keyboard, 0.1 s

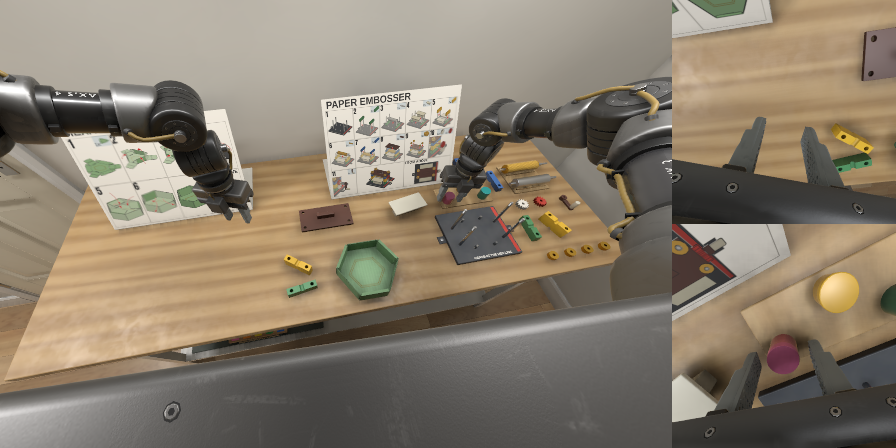R 367 650 509, -1 100 1, 100 1 -4, 53. L -248 535 358, 0 100 0, 98 0 -18, 40. Base. Camera 681, 0 85 53, 100 0 0

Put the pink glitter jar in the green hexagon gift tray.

R> x5
